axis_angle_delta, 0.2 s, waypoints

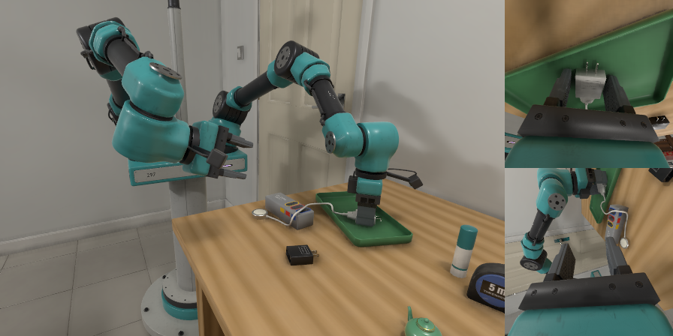R 761 -29 191, -8 93 -37, 25 -34 -91, 52. L 790 292 21, 0 1 -100, 70 -71 0, 55. Camera 1285 -228 351, -88 38 -30, 40 92 0

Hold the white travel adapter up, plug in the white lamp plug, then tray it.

right position: 0.0 0.0 0.0
left position: 0.0 0.0 0.6
